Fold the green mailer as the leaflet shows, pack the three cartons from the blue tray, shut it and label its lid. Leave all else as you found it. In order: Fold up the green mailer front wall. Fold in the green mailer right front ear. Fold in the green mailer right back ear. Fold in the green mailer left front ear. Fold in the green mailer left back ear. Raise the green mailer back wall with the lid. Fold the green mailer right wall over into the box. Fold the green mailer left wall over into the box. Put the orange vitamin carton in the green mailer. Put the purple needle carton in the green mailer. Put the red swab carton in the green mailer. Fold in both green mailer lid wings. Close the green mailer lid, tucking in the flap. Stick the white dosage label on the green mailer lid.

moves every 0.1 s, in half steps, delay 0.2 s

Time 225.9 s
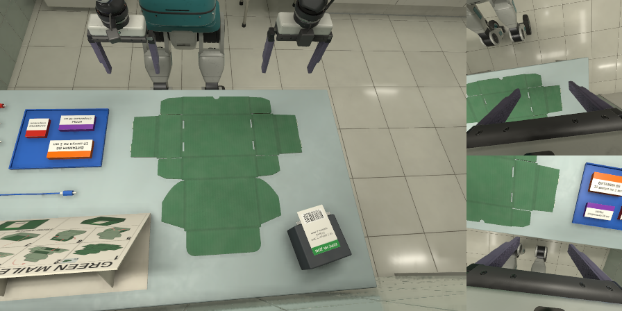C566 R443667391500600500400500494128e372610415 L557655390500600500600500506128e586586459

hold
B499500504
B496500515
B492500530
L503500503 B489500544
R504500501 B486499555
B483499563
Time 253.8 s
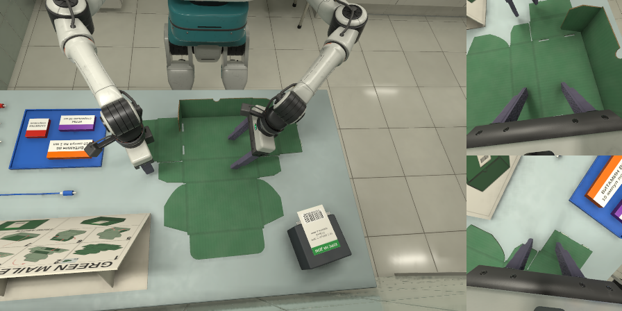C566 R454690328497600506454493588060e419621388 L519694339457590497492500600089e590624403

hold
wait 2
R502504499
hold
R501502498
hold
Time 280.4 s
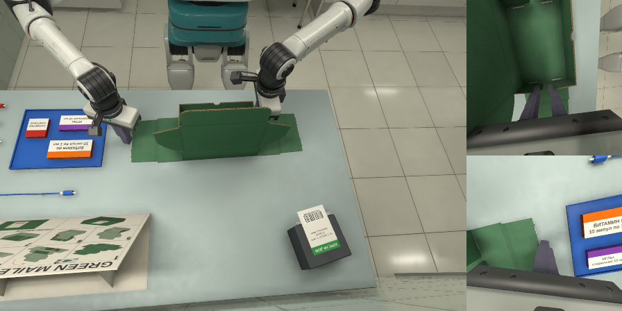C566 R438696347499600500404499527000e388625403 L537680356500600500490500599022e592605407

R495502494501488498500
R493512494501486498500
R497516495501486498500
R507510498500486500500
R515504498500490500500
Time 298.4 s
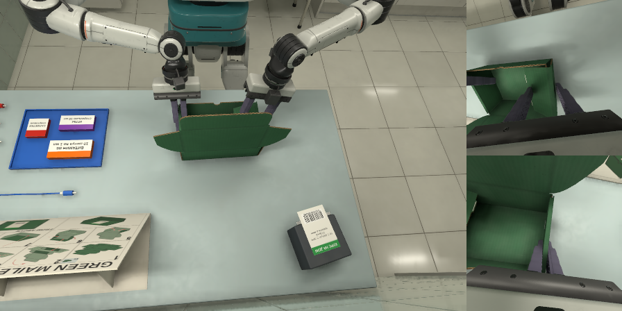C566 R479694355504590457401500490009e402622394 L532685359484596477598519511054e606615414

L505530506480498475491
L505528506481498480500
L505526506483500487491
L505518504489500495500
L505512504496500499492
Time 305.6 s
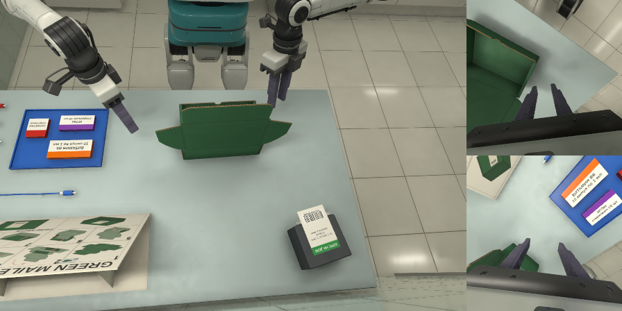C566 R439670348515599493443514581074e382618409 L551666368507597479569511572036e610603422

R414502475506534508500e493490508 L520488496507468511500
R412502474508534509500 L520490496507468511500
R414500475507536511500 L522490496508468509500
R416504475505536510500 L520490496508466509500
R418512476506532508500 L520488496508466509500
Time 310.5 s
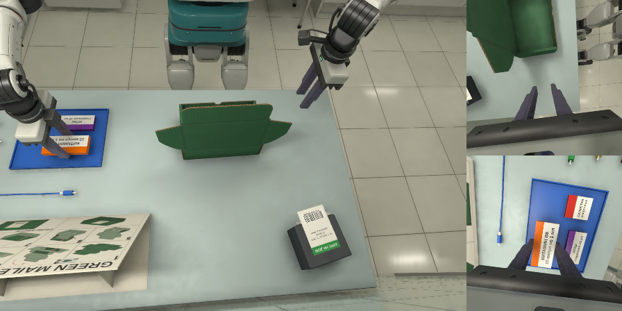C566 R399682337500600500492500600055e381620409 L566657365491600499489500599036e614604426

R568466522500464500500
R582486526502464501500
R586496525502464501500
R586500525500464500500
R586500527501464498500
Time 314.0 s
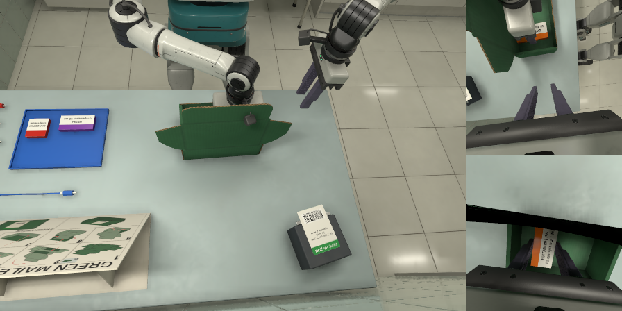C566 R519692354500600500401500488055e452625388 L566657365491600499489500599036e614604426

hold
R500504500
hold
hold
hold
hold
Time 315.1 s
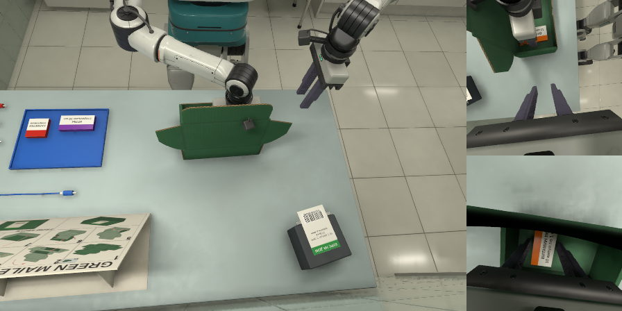C566 R519688354500600500401500488069e452621388 L566657365491600499489500599036e614604426

R449434504500504500500
R421466508500508500500
R408488506500520500500e407488496
R413496506502530501497
R417500507502534501500
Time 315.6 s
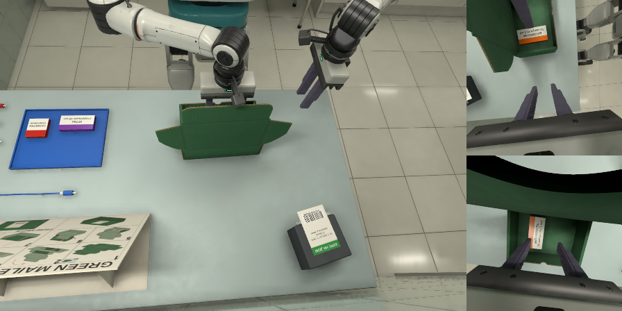C566 R506670355500600499400500493069e436613387 L566657365491600499489500599036e614604426

R417502507502536501500
R415500506502538501500
R415500506502536501500
R417500507502536501500
R417500507502536501500
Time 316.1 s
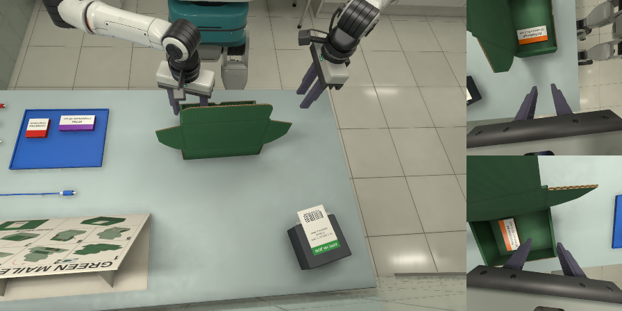C566 R482670357500600500404501528066e413613391 L566657365491600499489500599036e614604426

R415500504499536502500
R416500502499536502500
R416500502502536501500
R416500502502536501500e446498536
R416500500500536500500
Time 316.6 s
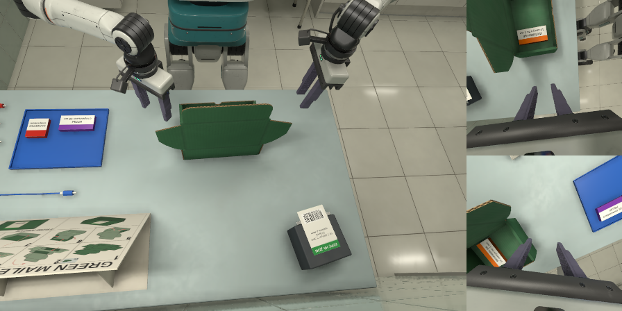C566 R458670358500600499419501559066e394615400 L566657365491600499489500599036e614604426

R416500500500534500500
R415500500501534502500
R416500500501536502500
R416500500500536500500
R416500500500536500500
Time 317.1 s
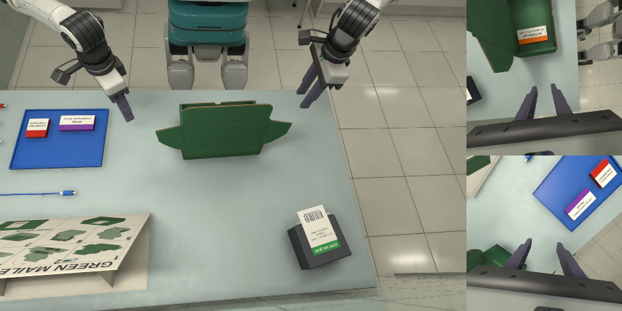C566 R435670358500600500444500583066e381616411 L566657365491600499489500599036e614604426

R416500502499536502500
R416500500499536502500
R416504500500536500500
R420514501500534500500
R437542500500526500500e481510530
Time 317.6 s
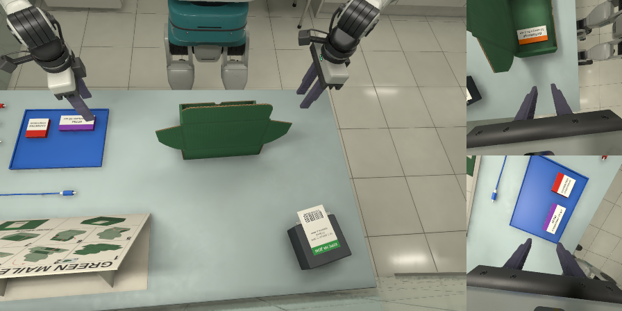C566 R411670358500600500477500597066e371619422 L566657365491600499489500599036e614604426

R459564498501516502500
R481546501
R496516501500502500500
R500500500
hold
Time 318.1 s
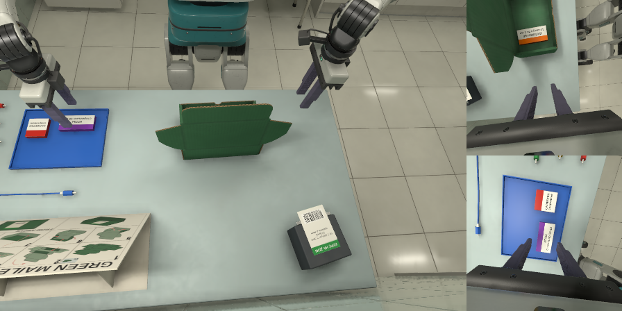C566 R399680359500600500494500600066e368621426 L566657365491600499489500599036e614604426

R500506500500500500497
R499538502500500500496
R496568505
R497566503
R498546501
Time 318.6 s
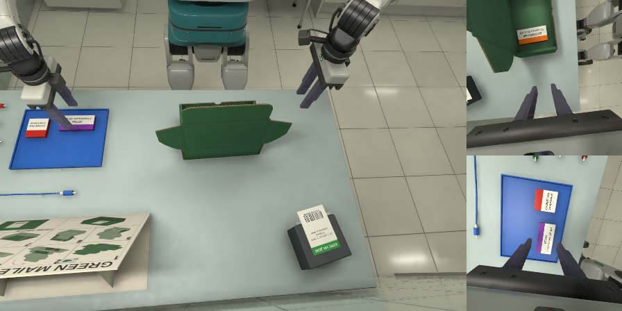C566 R399686359500600501494499600062e368624427 L566657365491600499489500599036e614604426

R500524500
hold
hold
R502500501500500500497
hold
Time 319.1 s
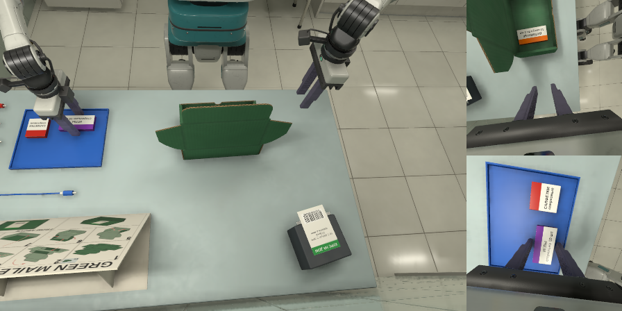C566 R398695359500600500494500600062e368625427 L566657365491600499489500599036e614604426

R500500500
R500500500500498500496
R500500500500500500497
hold
R500498500500500500497
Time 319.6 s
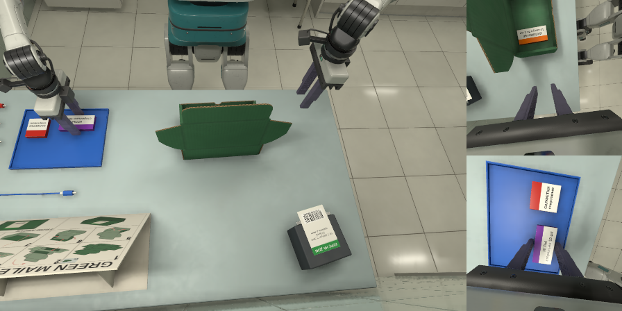C566 R399695359500600500494500600056e368625427 L566657365491600499489500599036e614604426

hold
R500500500500500500497
hold
R500500500500500500497
hold
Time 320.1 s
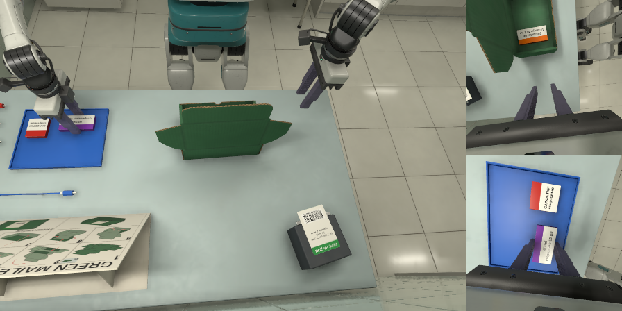C566 R399694359500600500494500600049e368625427 L566657365491600499489500599036e614604426

R500494500
R500456500
R500416500500498500500
R502408501500486500500
R508422500500472500500e507474492
R528440498500466500500
R549456498499464502500
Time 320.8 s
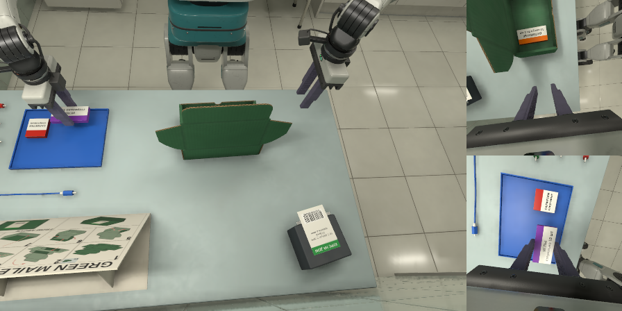C566 R399678359500600500486500599049e368621427 L566657365491600499489500599036e614604426

R565476498500464500500
R571492498500464500500
R573500499500464500500
R573502499500464500500
R573502499500464500500
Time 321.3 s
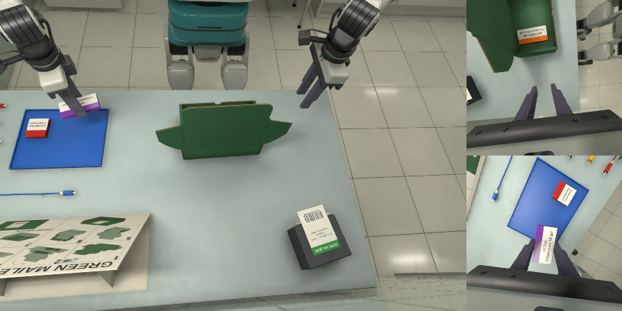C566 R415670359500600500453500588049e374618419 L566657365491600499489500599036e614604426

R573500499501466498500
R573500499501466498500e533486466
R573500499500464500500
R573498499500464500500
R573500499500464500500
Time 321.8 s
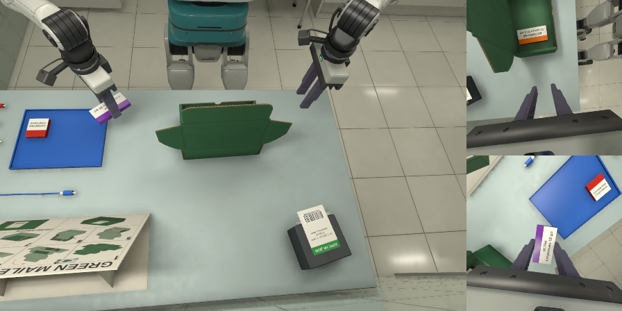C566 R435670358500600500426500567049e383615409 L566657365491600499489500599036e614604426

R574500497501464498500
R574500497501466498500
R573500499500466500500
R574500497500464500500
R573500494498464499500
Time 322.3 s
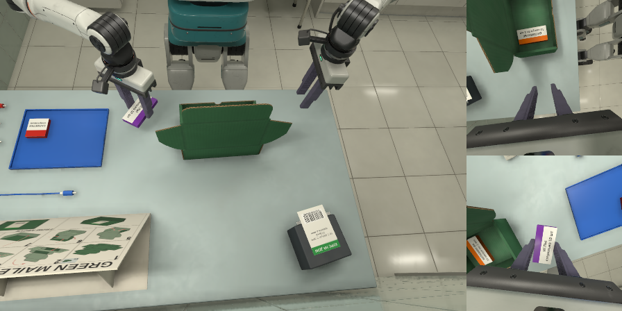C566 R456670358500600500408500538049e396614399 L566657365491600499489500599036e614604426

R573500492498464499500
R572500490501464498500
R573500486501466498500
R575500485498470499500
R580502484498474499500
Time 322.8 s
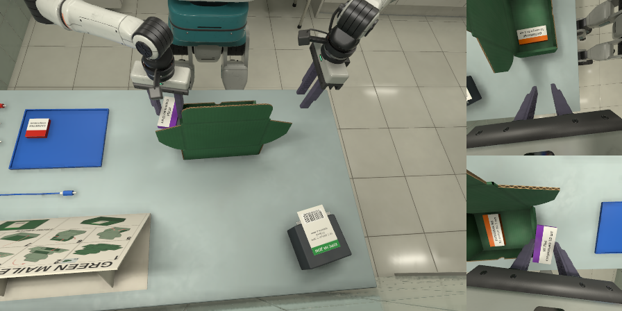C566 R476670356500600501400500504049e413614391 L566657365491600499489500599036e614604426

R584512483500486500500
R582520485500496500500
R551516490
hold
hold
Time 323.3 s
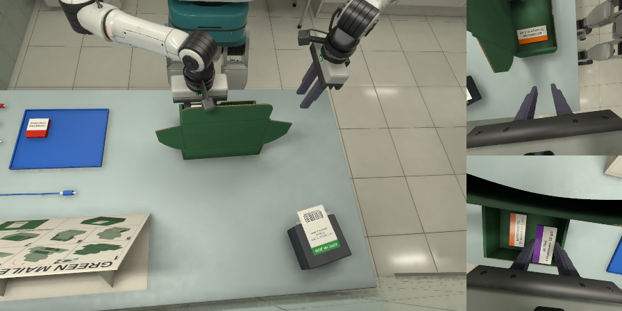C566 R498673352499600501401499488049e434615387 L566657365491600499489500599036e614604426

hold
hold
hold
R500536500e496508499
R502574501e495528496
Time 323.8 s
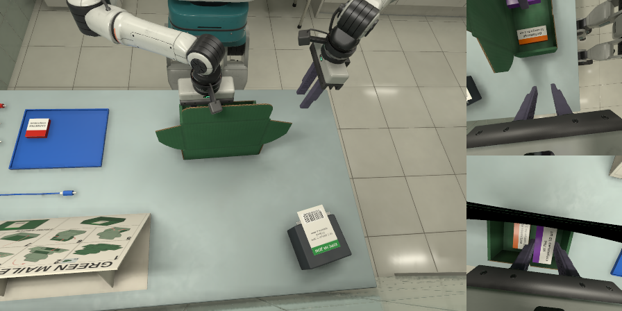C566 R499673352500600500401500488049e433615387 L566657365491600499489500599036e614604426

R502588501
R500582500
R500560500
R500536500498500499513
R500516500
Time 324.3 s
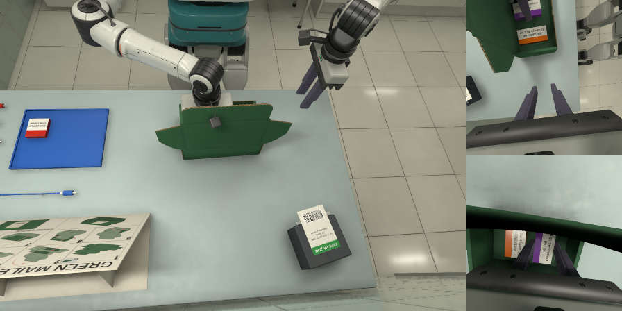C566 R499692352500600500401500488049e432624386 L566657365491600499489500599036e614604426

hold
hold
R500492500
R500454500
R498412499
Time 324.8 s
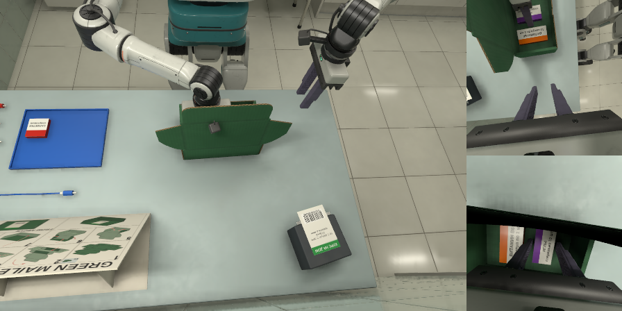C566 R499695352500600500401500488062e432625386 L566657365491600499489500599036e614604426

R492396500
R480402504
R449434512
R416468517502504501500
R406488516502518501500
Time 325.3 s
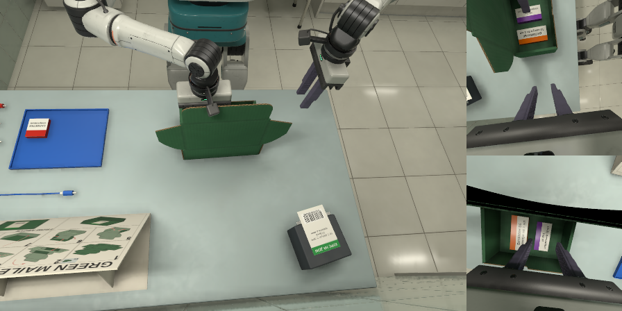C566 R495672352500600499401500488062e427613388 L566657365491600499489500599036e614604426

R409496517502532501517
R414500516502536501500
R413502512500536500500
R410502507500536500500
R410500503502536501500
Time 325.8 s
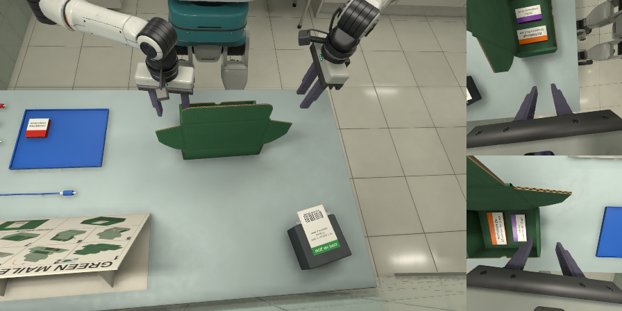C566 R470670357500600500401500512062e403614395 L566657365491600499489500599036e614604426

R411500499502536501500e444500535
R411500497501536502500e444498540
R410500494501538502500
R410500494502538501500
R410500494500536500500
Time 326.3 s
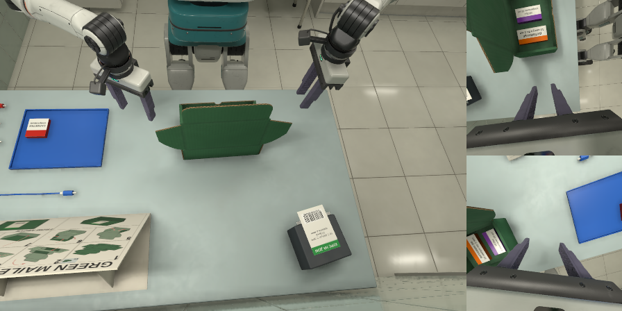C566 R445670357500600500411500546079e387615405 L566657365491600499489500599036e614604426

R412500495500536500500
R412500495499536502500
R410500494499536502500
R409500496500536500500
R411500497500536500500
